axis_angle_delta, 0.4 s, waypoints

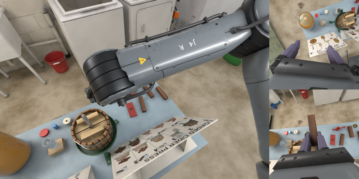R 547 -51 317, 65 6 -76, 9 -100 0, 25. L 434 442 563, 18 -11 -98, -48 -88 1, 94. Base. Head -29 53. Camera 225 -36 706, 53 -29 -80, -48 -88 0

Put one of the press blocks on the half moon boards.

right position: -1.4 10.9 3.5; rotation: -0.04 0.09 -1.00 2.1; gripper: 0.0
left position: 0.0 0.0 0.0
base: 0.0 0.0 0.0
head: 0.1 0.0
